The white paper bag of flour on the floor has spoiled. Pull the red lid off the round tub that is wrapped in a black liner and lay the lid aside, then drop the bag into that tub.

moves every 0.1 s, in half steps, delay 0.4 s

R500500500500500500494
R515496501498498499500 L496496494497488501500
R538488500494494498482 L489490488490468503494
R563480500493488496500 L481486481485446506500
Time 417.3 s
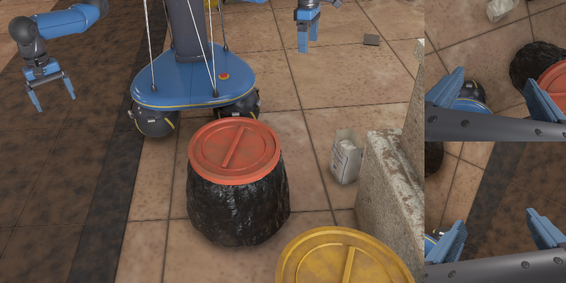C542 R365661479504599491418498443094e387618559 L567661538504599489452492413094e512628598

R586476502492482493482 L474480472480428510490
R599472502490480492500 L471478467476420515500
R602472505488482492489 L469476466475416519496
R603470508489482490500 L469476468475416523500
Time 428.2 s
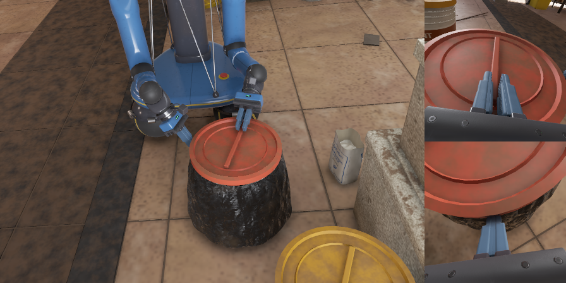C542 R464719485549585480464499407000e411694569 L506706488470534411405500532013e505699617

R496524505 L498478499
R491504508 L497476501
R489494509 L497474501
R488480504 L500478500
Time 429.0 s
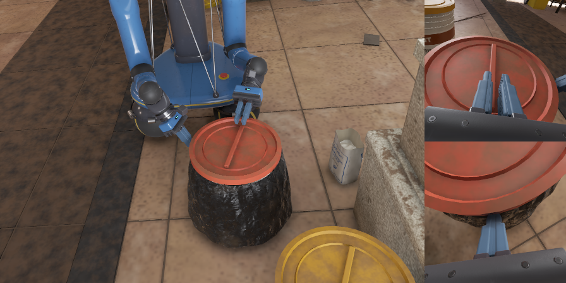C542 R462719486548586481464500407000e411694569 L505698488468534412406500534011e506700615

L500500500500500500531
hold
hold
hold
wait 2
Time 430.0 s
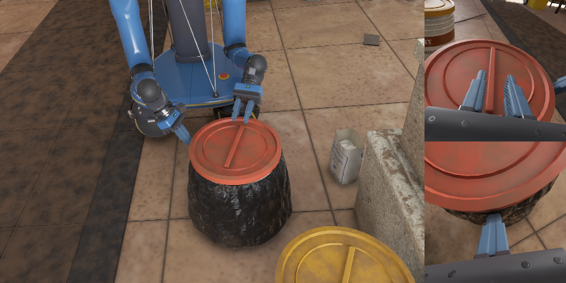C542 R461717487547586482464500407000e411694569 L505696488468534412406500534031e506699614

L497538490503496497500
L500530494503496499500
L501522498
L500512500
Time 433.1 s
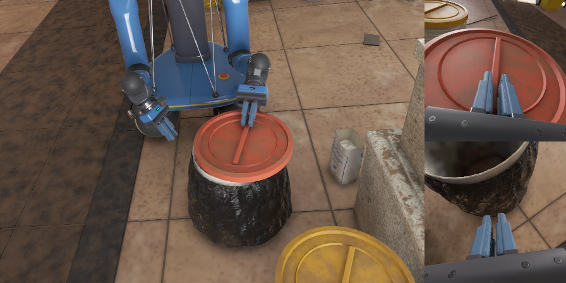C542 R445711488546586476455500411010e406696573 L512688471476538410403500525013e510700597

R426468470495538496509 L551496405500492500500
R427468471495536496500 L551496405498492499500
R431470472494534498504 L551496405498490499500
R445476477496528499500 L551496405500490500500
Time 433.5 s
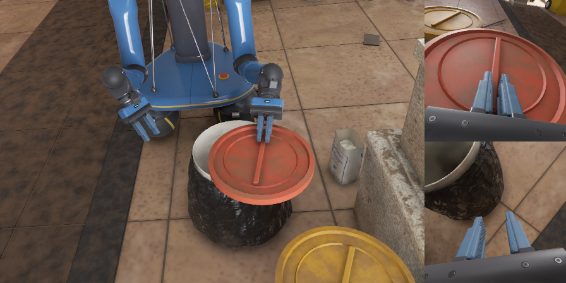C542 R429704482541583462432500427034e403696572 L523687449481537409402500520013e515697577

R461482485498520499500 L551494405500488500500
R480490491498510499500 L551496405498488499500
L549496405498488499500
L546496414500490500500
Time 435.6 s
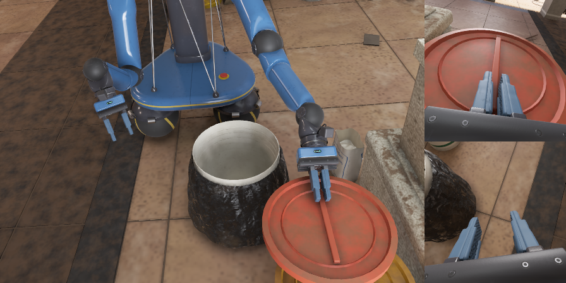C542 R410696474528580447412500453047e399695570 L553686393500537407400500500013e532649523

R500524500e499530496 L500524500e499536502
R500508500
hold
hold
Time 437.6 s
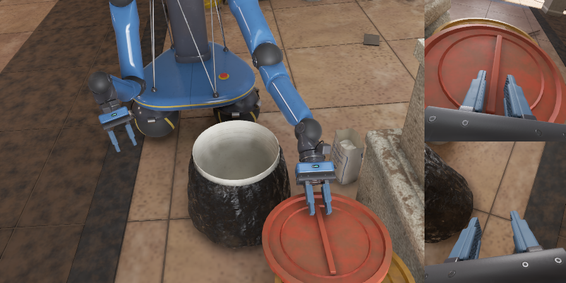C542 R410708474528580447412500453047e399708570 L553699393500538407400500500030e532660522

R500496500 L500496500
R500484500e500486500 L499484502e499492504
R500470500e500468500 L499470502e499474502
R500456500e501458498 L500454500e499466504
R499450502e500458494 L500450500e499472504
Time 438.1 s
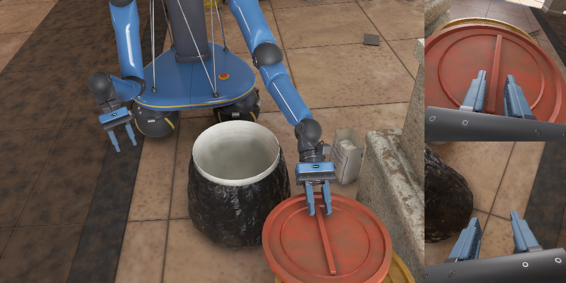C542 R410708474528580447412500453047e399708570 L553699393500538407400500500030e532659522

R499454502e499460496 L500456500e499470504
R500462500e500462500 L500460500e499466502
R500464500e500462500 L500460500e499464502
R500462500e500462500 L500462500e499464502
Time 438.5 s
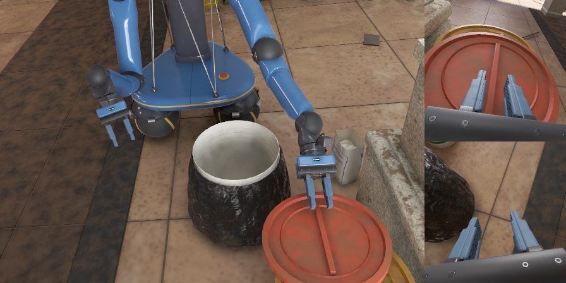C542 R410700474528580447412500453047e398702569 L553692393500538407400500500030e532655523

R500464500e500462500 L500464500e499464502
R500464500e500462500 L500464500e499464502
R500464500e501462503 L500464500e500464500
R500466500e501462503 L500466500e500462500
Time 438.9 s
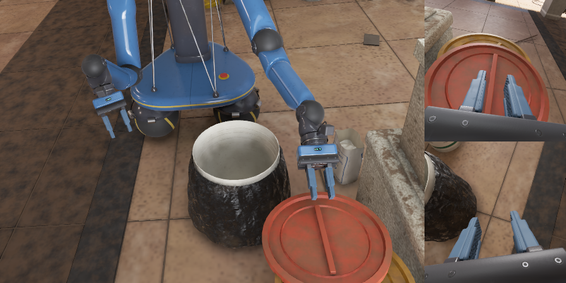C542 R410691474528580447412500453047e398694569 L553683393500538407400500500030e532648523

R500476500e501464509 L500474500e501456498
R502488501e501478509 Le503468499
hold
R500500500 L500502500
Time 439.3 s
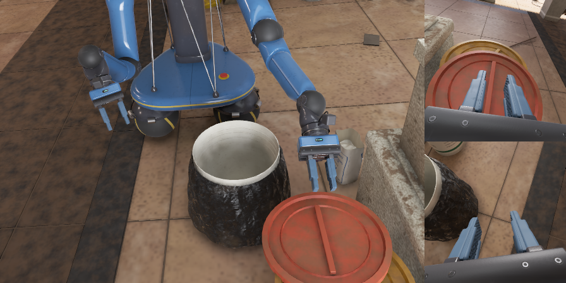C542 R410683474528580447412500453047e398685569 L553675393500538407400500500030e532639523

hold
hold
L501498515
L502498532
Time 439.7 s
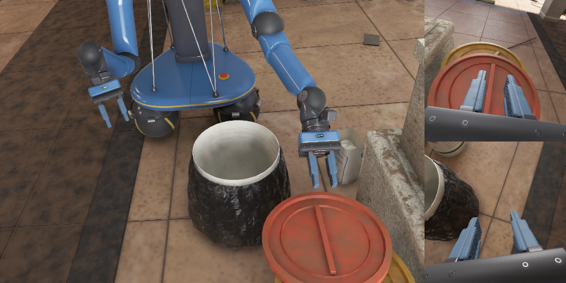C542 R410681474528580447412500453047e399681570 L553673393500538407400500500030e532633522

L505500546500498500505
L515508567504498499500
L527524589508498501510
L533534600510498501500
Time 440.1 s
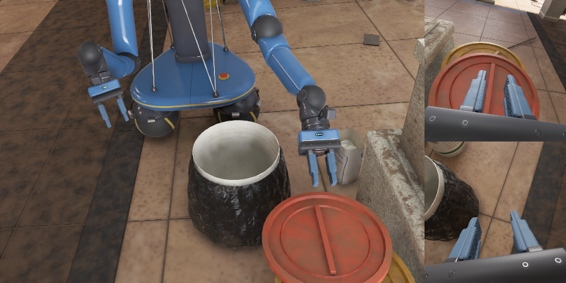C542 R410681474528580447412500453047e399681570 L553673395500538408400500500030e531637524

L535538601513498500516
L535540596513498500500
L537540597513498500522
L538540600515498501500
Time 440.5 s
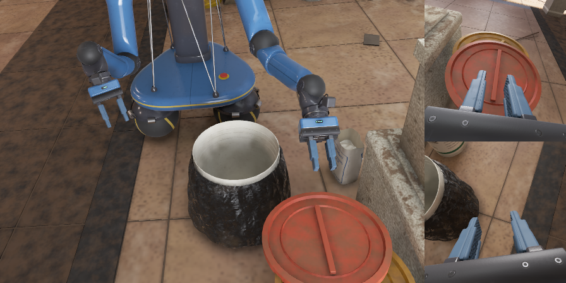C542 R410681474528580447412500453047e399681570 L557676412501542409400500498030e530656538

L538542600515498501527
L539544598515498501500
L539544596513498500505
L542546595513498500500
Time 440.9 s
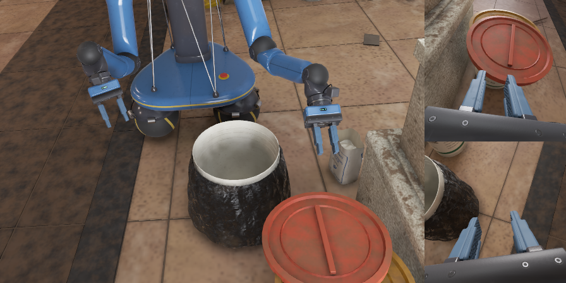C542 R410681474528580447412500453047e399681570 L565684433503551414400500496038e531669553

L542548593514498503506
L545548591514498503500
L547550592515498501506
L547552590515498501500
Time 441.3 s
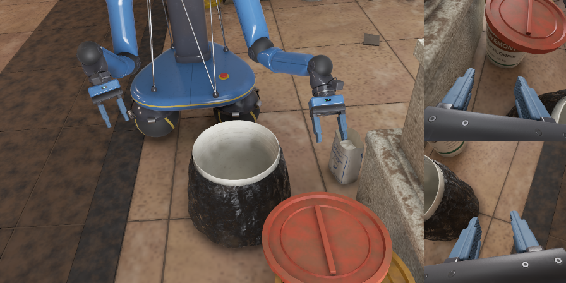C542 R410681474528580447412500453047e399681570 L574694455505559419400500494063e530677567

L548552588515498501505
L549554586515498501500
L551554585513498500506
L551556585512498502500
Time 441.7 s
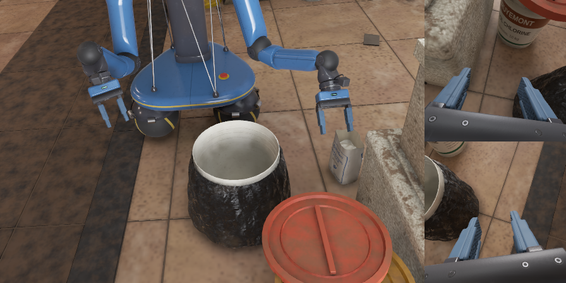C542 R410681474528580447412500453047e399681570 L584705475505567426400500493075e529680577

L552554583514496503505
L553554579515496501500
L551552572513498500503
L539542558510498501500
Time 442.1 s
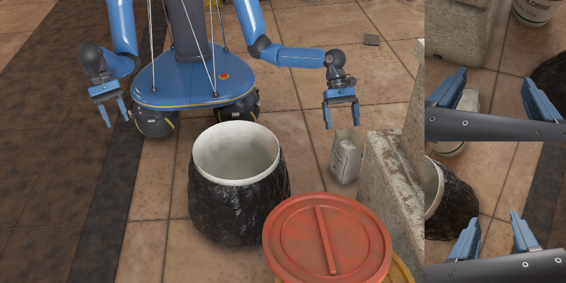C542 R410681474528580447412500453047e399681570 L595717495506574433400500491086e530682584

L528530541508498501500
L514516522
hold
hold
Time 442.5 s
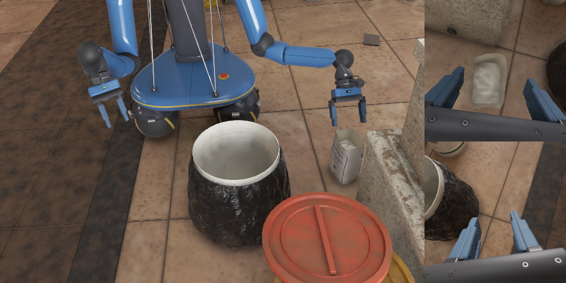C542 R410681474528580447412500453047e399681570 L606728511506580440401500490094e533682587

hold
hold
L494512492500492500500
L488526485500484500500
L487536483500484500500
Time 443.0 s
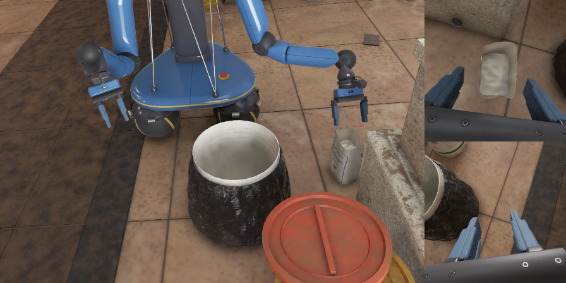C542 R410681474528580447412500453047e399681570 L609731515506582443401500489094e535681588

L492542480500488500500
L498544482500492500500
L503546484
L504552482
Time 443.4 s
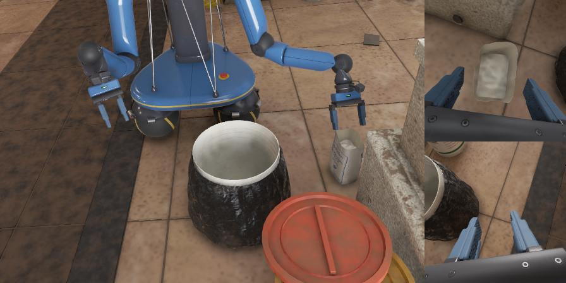C542 R410681474528580447412500453047e399681570 L607735513510582443402500482094e533682588

L505560480
L504552482
L503538486
L501520492
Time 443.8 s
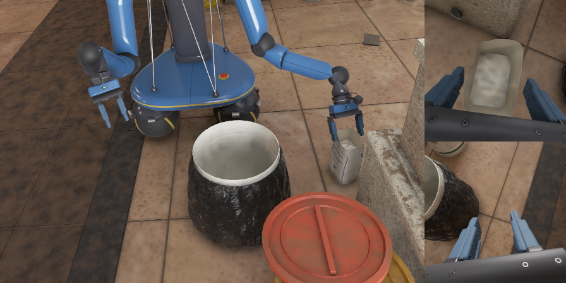C542 R410681474528580447412500453047e399681570 L607746509513582444403500477094e533681586

hold
L499500502
hold
L500500500500500500460
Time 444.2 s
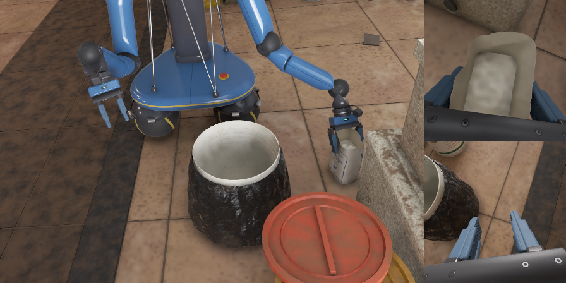C542 R410681474528580447412500453047e399681570 L607756505513582444403500477094e539679581

L500498500500500500460
L500498500500500500460
hold
hold
L498502499500500500490
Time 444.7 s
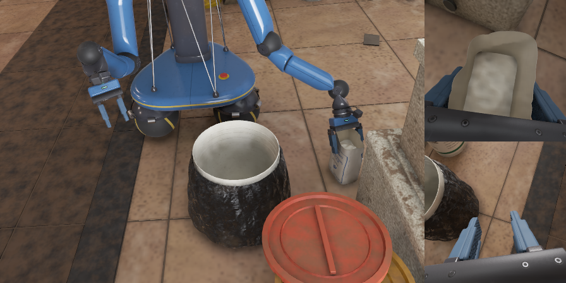C542 R410681474528580447412500453047e399681570 L607756505513582444403500477094e539679581

L498502499500500500490
L497502501500500500490
L497502501500500500490
hold
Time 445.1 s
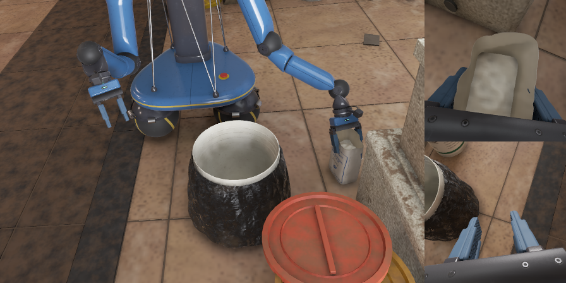C542 R410681474528580447412500453047e399681570 L608756506513582444403500477083e539679581

L496502499
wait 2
L498486499
L498468499
L501446498
L505428498
L504428499
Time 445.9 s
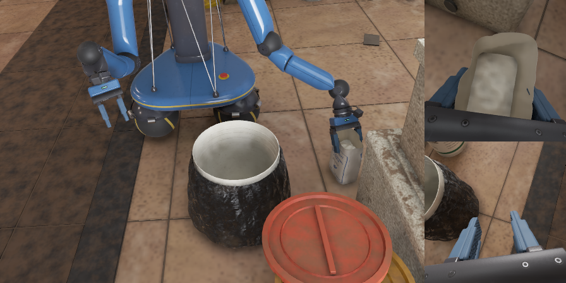C542 R410681474528580447412500453047e399681570 L608756506513582444403500477082e539679581

L504444499
L505464498
hold
hold
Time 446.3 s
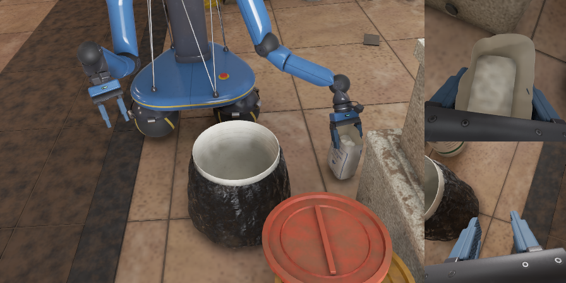C542 R410681474528580447412500453047e399681570 L607751506512582445403499477081e536680583

hold
hold
hold
L502486501
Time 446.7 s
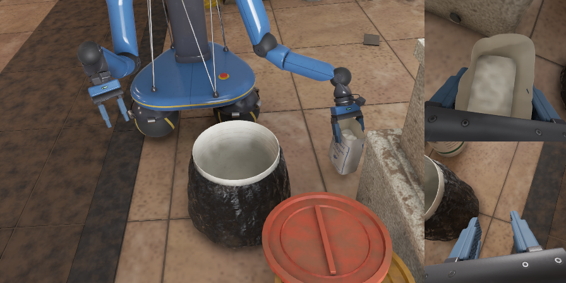C542 R410681474528580447412500453047e399681570 L607743506513582444403500477081e535681584

L502484501
hold
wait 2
L487468494500502500500
L475446485501506498500
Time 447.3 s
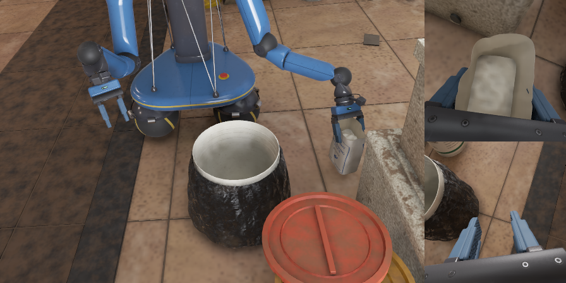C542 R410681474528580447412500453047e399681570 L608742505513582444403500477081e535680584

L463422477499508497500
L457410472498510499500
L452400467498510499500
L450398466498510499500
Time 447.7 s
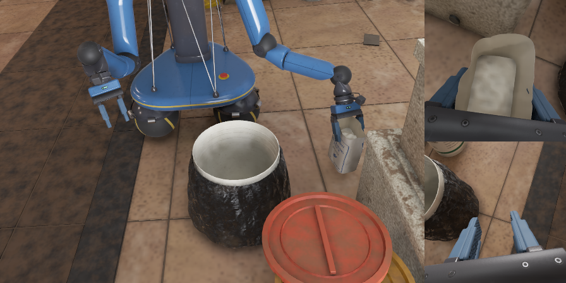C542 R410681474528580447412500453047e399681570 L606739504512582444402500478081e535681584

L448400467496510499500
L450400468496512499500
L448398467498512499500
L448396467498510499500
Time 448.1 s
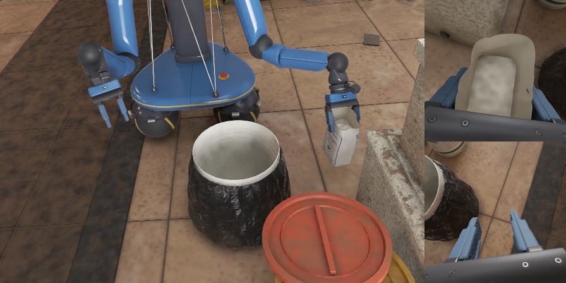C542 R410681474528580447412500453047e399681570 L596722498509583444401500485081e531681583

L450398468498510499500
L450400468499512497500
L446400467497512497500
L439404469496510499500
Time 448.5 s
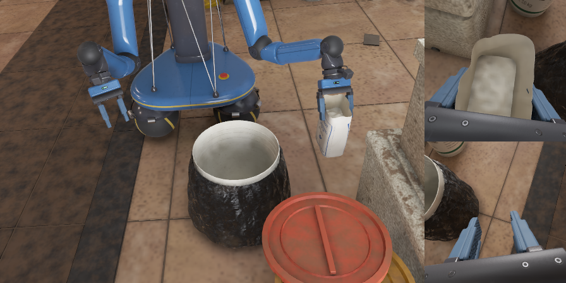C542 R410681474528580447412500453047e399681570 L585702491503582443400499493081e531681580

L431414468498510499500
L422422467498512499500
L412436468498514499500
L403450469498516499500
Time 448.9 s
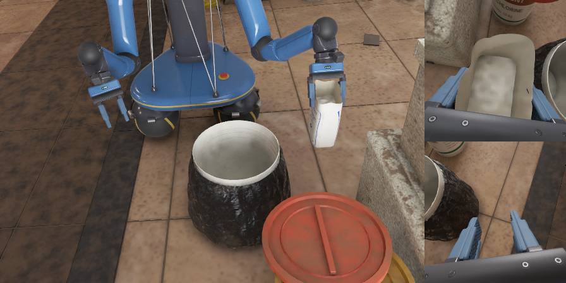C542 R410681474528580447412500453047e399681570 L573682484499582443400500501081e533678572

L398464471498518499500
L397474473498518499500
L395482475498518499500
L394488476499518502500
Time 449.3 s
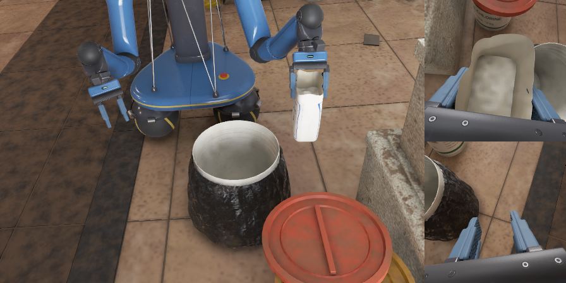C542 R410681474528580447412500453047e399681570 L555669476494582443401500510081e531674563

L393490478499518502500
L393490478500518500500
L396492477498518499500
L398502478498518499500
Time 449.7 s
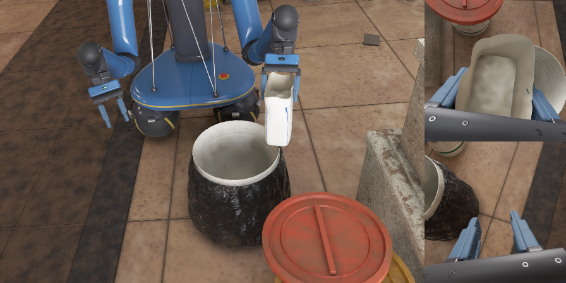C542 R410681474528580447412500453047e399681570 L532666470487582444403500524081e524674558

L409526482500518500500
L428552488500518500500
L459578497500518500500
L487592502502516501500
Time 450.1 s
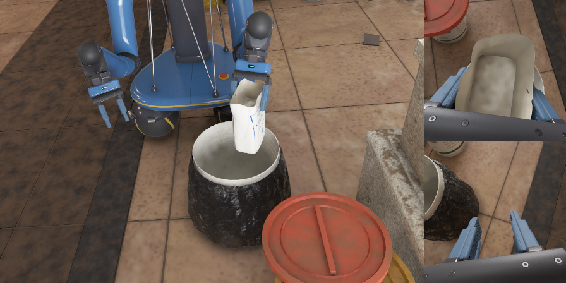C542 R410681474528580447412500453047e399681570 L512667465480582446406500535081e515673555

L501598504503512499500
L504598506
L504596506500502500500
L505596504
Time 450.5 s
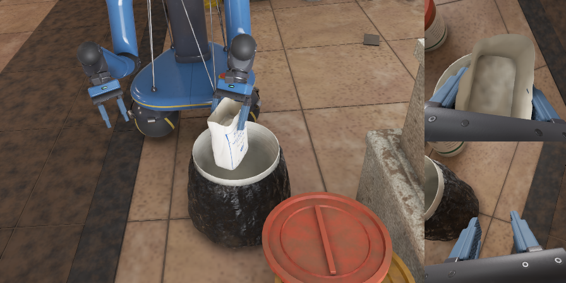C542 R410681474528580447412500453047e399681570 L495682461472581449413500549081e510675559

L505596504
L504598506
L504596506
L505594504
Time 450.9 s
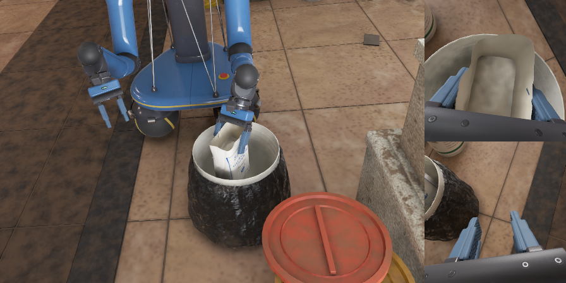C542 R410681474528580447412500453047e399681570 L495706461469581450415500553081e510679567

L505584504
L505570504
L505550504
L505530504
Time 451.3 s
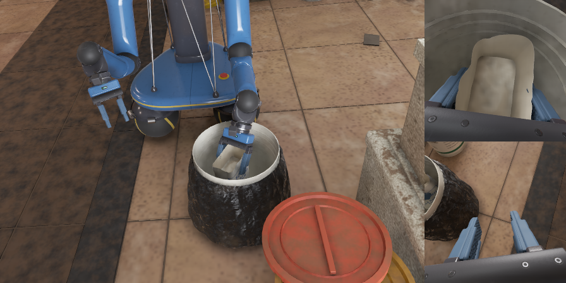C542 R410681474528580447412500453047e399681570 L495730462469581450415500553081e510681571

L506508502
L504494501
hold
L502490501500500500500
